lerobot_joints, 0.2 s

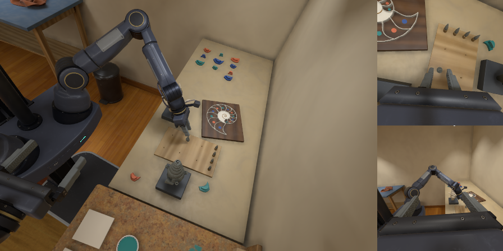R joints 45 22 45 94 49 90 74, 402 -121 441, -19 98 -7, 98 19 -2, 110. L joints 55 47 50 102 93 -36 57, 551 348 80, 47 -1 -88, 25 -96 15, 33. Torso joints 583. Base. Camera 712 -205 875, -17 58 -79, 88 45 14
{"right_j1.pos": 44.9, "right_j2.pos": 21.9, "right_j3.pos": 45.0, "right_j4.pos": 94.3, "right_j5.pos": 48.7, "right_j6.pos": 89.8, "right_j7.pos": 73.8, "right_grip.pos": 100, "left_j1.pos": 55.3, "left_j2.pos": 47.0, "left_j3.pos": 50.2, "left_j4.pos": 101.6, "left_j5.pos": 93.1, "left_j6.pos": -36.2, "left_j7.pos": 57.0, "left_grip.pos": 30, "t1.pos": 583.1, "forward.pos": 0.0, "left.pos": 0.0, "turn_left.pos": 0.0}

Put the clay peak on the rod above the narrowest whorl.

{"right_j1.pos": 44.9, "right_j2.pos": 21.8, "right_j3.pos": 45.0, "right_j4.pos": 94.4, "right_j5.pos": 48.7, "right_j6.pos": 89.8, "right_j7.pos": 73.8, "right_grip.pos": 100, "left_j1.pos": 54.8, "left_j2.pos": 47.7, "left_j3.pos": 49.4, "left_j4.pos": 101.3, "left_j5.pos": 91.9, "left_j6.pos": -35.9, "left_j7.pos": 57.9, "left_grip.pos": 30, "t1.pos": 583.1, "forward.pos": -0.1, "left.pos": 0.0, "turn_left.pos": 0.0}
